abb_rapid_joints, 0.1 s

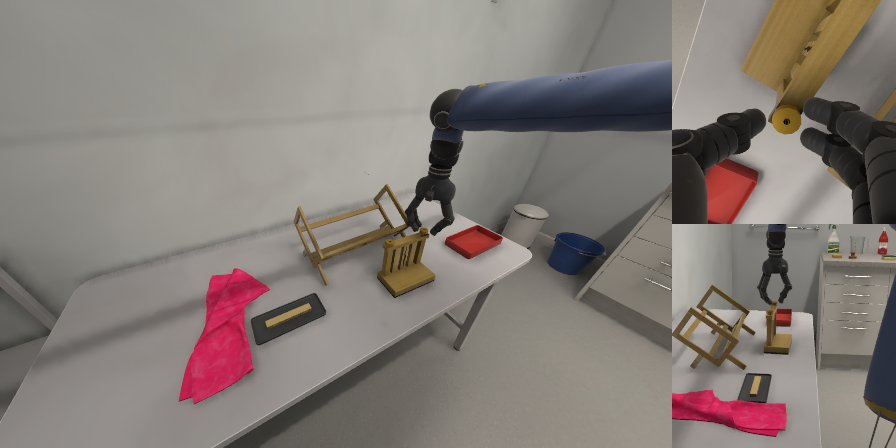R joints 118 23 -112 91 -79 25 86, 824 -94 189, 0 0 -100, 36 93 0, 32, tips 0 -28 177, 15 26 178, -15 27 178. Torso joints 510. Base. Camera 143 21 597, 81 23 -54, 27 -96 0
MoveAbsJ [117.7,23.4,-112.0,91.2,-79.2,24.6,86.2], vmax, fine, tool0;
g_MoveTo 32.1;
Set_thumb [0.0,-28.0,176.6];
Set_index [15.2,26.4,177.9];
Set_middle [-15.2,26.7,177.9];
Set_torso [509.9];
Set_base [0.0,0.0,0.0];

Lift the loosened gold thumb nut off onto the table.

MoveAbsJ [116.2,23.7,-109.6,90.9,-81.3,23.3,108.1], vmax, fine, tool0;
g_MoveTo 32.2;
Set_thumb [0.0,-28.1,176.6];
Set_index [15.2,26.5,177.8];
Set_middle [-15.2,26.8,177.9];
Set_base [0.1,-0.2,0.0];
